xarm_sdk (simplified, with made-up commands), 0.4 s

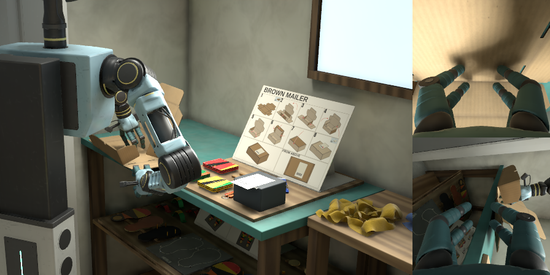R 361 -95 842, 73 61 -31, 24 20 95, 32, tips 19 -24 132, 19 24 131, -19 23 131, -19 -24 131. L 633 64 873, 26 -20 -95, 61 80 0, 53, tips 18 34 130, 19 -35 130, -19 -30 131, -19 30 131. Base. Camera -1335 -969 1561, 90 34 -28, 35 -93 2
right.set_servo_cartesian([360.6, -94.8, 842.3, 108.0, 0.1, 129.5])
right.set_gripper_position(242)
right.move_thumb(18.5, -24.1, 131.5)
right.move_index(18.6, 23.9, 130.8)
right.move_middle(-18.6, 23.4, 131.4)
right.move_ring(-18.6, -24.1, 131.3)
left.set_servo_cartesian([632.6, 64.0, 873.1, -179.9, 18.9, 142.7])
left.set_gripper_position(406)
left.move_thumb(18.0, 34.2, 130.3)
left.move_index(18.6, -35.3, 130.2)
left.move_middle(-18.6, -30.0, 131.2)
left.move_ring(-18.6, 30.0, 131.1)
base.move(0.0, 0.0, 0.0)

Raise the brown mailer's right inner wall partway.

right.set_servo_cartesian([387.7, -74.0, 911.9, 114.4, 0.1, 145.0])
right.set_gripper_position(245)
right.move_thumb(18.5, -24.1, 130.6)
right.move_index(18.6, 24.7, 130.9)
right.move_middle(-18.6, 24.1, 131.6)
right.move_ring(-18.6, -24.6, 130.7)
left.set_servo_cartesian([632.6, 64.1, 860.4, -179.9, 19.4, 142.5])
left.set_gripper_position(292)
left.move_thumb(18.1, 30.7, 130.5)
left.move_index(18.6, -30.0, 130.3)
left.move_middle(-18.6, -29.9, 130.1)
left.move_ring(-18.6, 29.9, 130.1)
base.move(0.1, -0.1, 0.0)
